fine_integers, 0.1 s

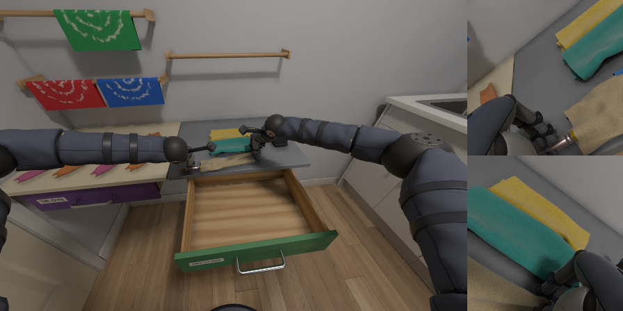R 686 -89 821, -1 8 -100, 99 15 0, 0, tips 15 39 125, 25 50 125, 6 47 125, -10 41 60, -21 40 54. L 597 174 819, 10 2 -99, -97 -24 -10, 5, tips 15 -36 125, 25 -56 126, 6 -56 126, -10 -43 56, -22 -42 51. Base. Head 0 39. Camera 136 0 1255, 78 0 -63, 0 -100 0
68637,-8915,82071,-20018,-23388,-871,0,1489,3854,12469,2450,4963,12542,630,4679,12479,-1013,4134,6025,-2132,4005,5439,59729,17388,81945,-24125,18876,-1047,530,1481,-3593,12492,2450,-5643,12632,574,-5603,12555,-1003,-4339,5566,-2207,-4211,5075,0,0,0,-8,6808

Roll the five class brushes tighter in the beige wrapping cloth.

68635,-8910,82067,-20017,-23387,-873,0,1509,4484,12369,2309,4519,12370,637,4546,12404,-1033,4117,5952,-2092,4007,5437,59845,16786,81926,-24181,18845,-1087,0,1624,-5286,11898,2229,-4828,12324,517,-4787,12143,-1032,-4279,5583,-2171,-4215,5088,-14,-1,-2,-18,6805
